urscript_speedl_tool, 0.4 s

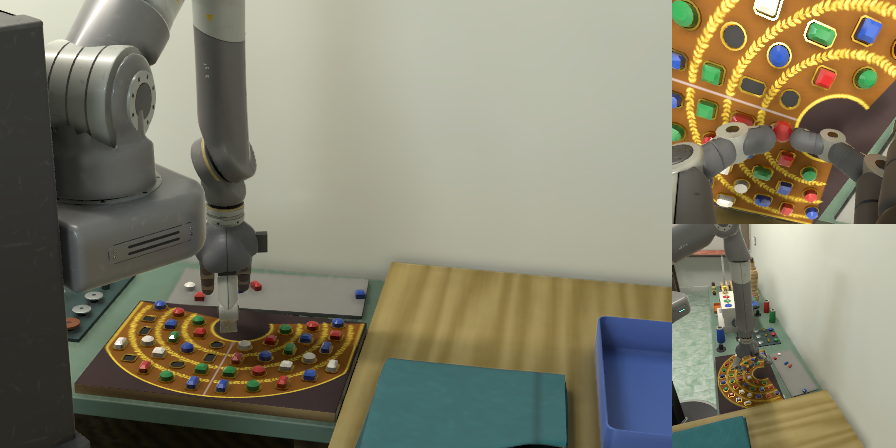R -159 824 1619, 0 100 1, -12 -1 99, 12, tips 0 -20 158, 30 115 165, 0 16 160, -30 118 163. Base. Camera 892, 1 37 93, 100 -2 0

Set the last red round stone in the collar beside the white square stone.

speedl(in_tool([0.166, -0.104, 0.003, 0.02, -0.01, -0.02]), a=5)
rq_move(238)
set_thumb([0.000, 0.000, 0.000])
set_index([0.000, 0.000, 0.000])
set_middle([0.000, 0.000, 0.000])
set_ring([0.000, 0.000, 0.000])
set_base([0.000, 0.000, 0.000])
